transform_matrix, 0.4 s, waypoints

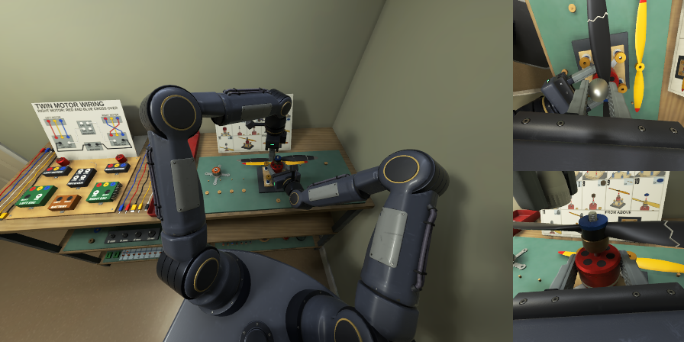R 545 114 115, 74 61 -26, 64 -77 0, 57. L 521 135 210, 0 0 -100, 98 18 0, 27. Base. Head 20 52. Camera 45 26 716, 58 21 -79, 35 -94 0
right matrix: 0.203 0.636 0.744 0.545 0.168 -0.772 0.613 0.114 0.965 0.001 -0.264 0.115; gripper: 0.057
left matrix: -0.183 0.983 0.004 0.521 0.983 0.183 0.001 0.135 0.000 0.004 -1.000 0.210; gripper: 0.027
base: 0.000 0.000 0.000
head: 0.352 0.901

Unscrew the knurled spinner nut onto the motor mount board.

right matrix: 0.200 0.636 0.745 0.545 0.168 -0.772 0.613 0.114 0.965 0.003 -0.262 0.115; gripper: 0.047
left matrix: 0.585 0.811 -0.003 0.450 0.811 -0.585 -0.002 0.211 -0.003 -0.001 -1.000 0.210; gripper: 0.000
head: 0.350 0.901
